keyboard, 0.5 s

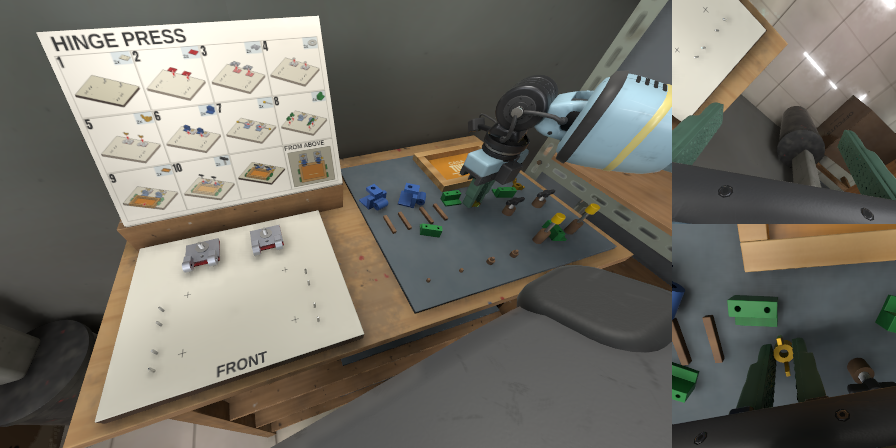R 306 379 415, 0 100 0, 90 0 44, 18. L -394 178 38, 0 100 -1, -65 0 -76, 110. Base. Head -25 48. Camera 419, 0 74 67, 100 0 0

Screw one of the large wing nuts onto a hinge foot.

R> a107 r24 s24 q30 x17
